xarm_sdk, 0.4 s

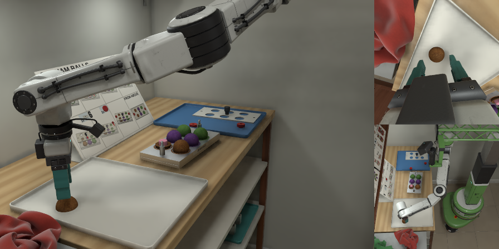R 683 417 58, 0 0 -100, 64 -77 0, 64. Base. Camera 128 958 448, 39 -86 -32, -91 -41 -1
arm.set_servo_cartesian([683.0, 417.0, 58.0, -180.0, 0.1, 39.9])
arm.set_gripper_position(575)
base.move(0.0, 0.0, 0.0)

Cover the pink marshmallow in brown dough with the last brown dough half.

arm.set_servo_cartesian([683.3, 417.0, 23.8, -180.0, -0.1, 39.9])
base.move(0.1, 0.0, 0.0)
